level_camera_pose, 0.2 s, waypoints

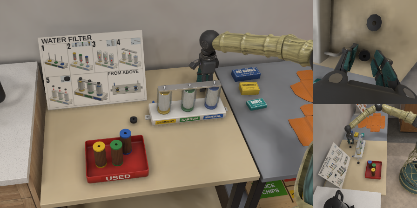R 239 1107 1279, 0 100 -1, -17 1 99, 48. Camera 1132, 2 70 72, 100 -2 0
R560777570500600499483501599048

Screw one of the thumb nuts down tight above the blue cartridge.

R560778570500600499483501599048
